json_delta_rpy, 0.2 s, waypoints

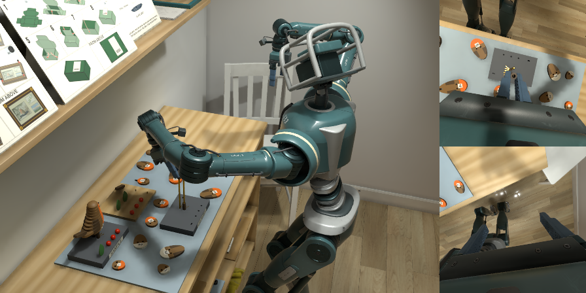R 287 -302 1187, 0 0 -100, 0 -100 0, 110. L 416 290 1034, -43 -8 -90, -17 98 0, 11. Base. Camera -300 1431 1979, 37 -76 -53, -89 -45 2

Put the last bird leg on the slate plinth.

{"right": {"position": {"x": 0.1, "y": 0.0, "z": 0.0}}, "left": {"position": {"x": 0.0, "y": 0.0, "z": -23.0}, "rotation": {"roll": -0.1, "pitch": -0.2, "yaw": -0.2}, "grip": 0.01}, "base": {"forward": -0.1, "left": 0.1, "turn_left": 0.0}}
